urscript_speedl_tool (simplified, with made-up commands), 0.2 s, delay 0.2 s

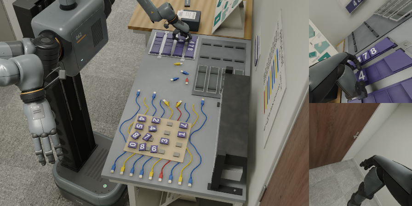R -298 815 614, -1 100 0, 31 0 -95, 96, tips 17 -13 122, 29 106 123, 6 107 125, -18 107 121. L 145 1279 1700, -5 100 5, -100 -6 2, 19, tips 17 -22 108, 26 -69 109, 6 -45 64, -14 -42 56. Base. Camera 1296, -1 73 68, 100 1 0

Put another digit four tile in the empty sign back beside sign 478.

right: speedl(in_tool([0.000, 0.000, 0.000, 0.00, 0.00, 0.00]), a=5)
right: rq_move(0)
right: set_thumb([0.000, 0.000, 0.000])
right: set_index([0.000, 0.000, 0.000])
right: set_middle([0.000, 0.000, 0.000])
right: set_ring([0.000, 0.000, 0.000])
left: speedl(in_tool([0.004, -0.002, 0.014, 0.00, 0.00, 0.00]), a=5)
left: rq_move(245)
left: set_thumb([0.000, 0.000, 0.000])
left: set_index([0.000, 0.000, 0.000])
left: set_middle([0.000, 0.000, 0.000])
left: set_ring([0.000, 0.000, 0.000])
set_base([0.000, 0.000, 0.00])
